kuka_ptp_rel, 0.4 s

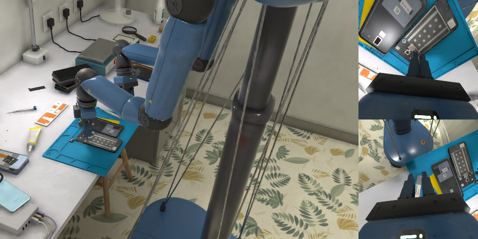R joints 1 -1 89 20 -108 14, 349 -146 63, -34 33 -88, 25 93 26, 22. L joints -24 4 86 0 -89 61, 423 60 48, 0 0 -100, -60 80 0, 7. Torso joints 758. Base. Camera -130 1092 989, 17 -79 -59, -94 -30 13

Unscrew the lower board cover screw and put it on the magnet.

L: PTP_REL {A1 0.05, A2 0.06, A3 -0.06, A4 0.14, A5 -0.02, A6 47.74}
L: GRIP(0.0)
